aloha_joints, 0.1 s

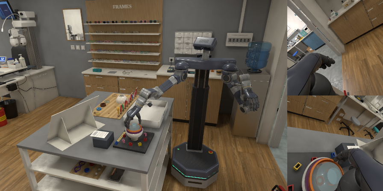R joints 41 72 -41 44 20 -76 35, 652 -524 980, -1 1 -100, 67 -74 -2, 84, tips 15 -3 124, 23 96 125, 6 96 125, -10 40 66, -22 39 59. L joints 52 42 -33 135 29 -114 19, 417 289 1063, 22 3 -98, -96 -17 -22, 96, tips 15 12 123, 21 -106 124, 4 -106 125, -13 -107 122, -28 -104 102. Torso joints 575. Base. Camera 1805 -231 1688, -91 -17 -38, -18 98 -2
[0.906, 0.730, -0.568, 2.348, 0.505, -1.992, 0.340, 1.00, 0.015, 0.012, 0.123, 0.021, -0.106, 0.124, 0.004, -0.106, 0.125, -0.013, -0.107, 0.122, -0.028, -0.104, 0.102, 0.714, 1.264, -0.716, 0.769, 0.355, -1.335, 0.608, 0.87, 0.015, -0.003, 0.124, 0.023, 0.096, 0.125, 0.006, 0.096, 0.125, -0.010, 0.040, 0.066, -0.022, 0.039, 0.059, 0.575, 0.000, 0.000, 0.000]

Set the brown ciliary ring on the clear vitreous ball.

[0.907, 0.729, -0.569, 2.348, 0.505, -1.992, 0.339, 1.00, 0.015, 0.012, 0.123, 0.021, -0.106, 0.124, 0.004, -0.106, 0.125, -0.013, -0.107, 0.122, -0.028, -0.104, 0.102, 0.712, 1.273, -0.713, 0.768, 0.357, -1.342, 0.606, 0.87, 0.015, -0.002, 0.124, 0.024, 0.097, 0.125, 0.006, 0.097, 0.125, -0.010, 0.040, 0.066, -0.021, 0.039, 0.059, 0.576, 0.000, 0.000, 0.000]
